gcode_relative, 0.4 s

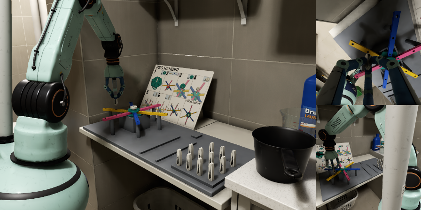R 398 271 169, 0 0 -100, 46 -89 0, 9, tips 0 -12 145, 12 6 145, -11 6 145. Base. Camera -288 -783 479, 65 71 -28, 73 -68 -2

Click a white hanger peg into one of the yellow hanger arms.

G91 G1 X-0.7 Y0.6 Z-8.1 A0.0 B0.0 C-0.5 S0.0
M100 (index) -0.3 1.6 -0.3
